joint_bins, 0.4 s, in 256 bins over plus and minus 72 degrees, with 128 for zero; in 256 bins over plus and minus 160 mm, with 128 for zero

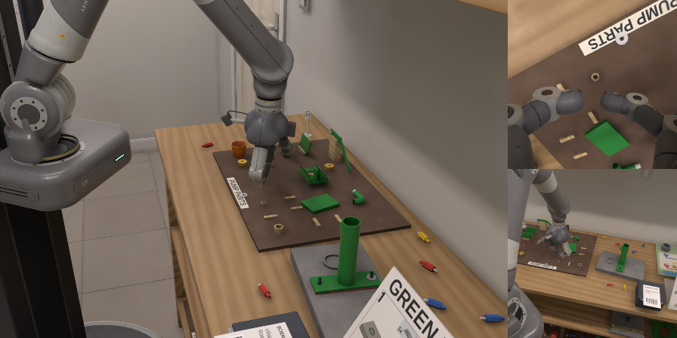R joints -23 25 9 117 -16 49 -75, 449 241 85, -6 -1 -100, -10 100 0, 17, tips 0 -21 158, 30 125 157, 0 19 160, -30 125 157. Torso joints 740. Camera 818 -793 675, -31 83 -46, 94 35 0

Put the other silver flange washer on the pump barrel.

118 131 130 137 130 114 145 28 128 128 128 128 128 128 128 128 128 128 128 128 128
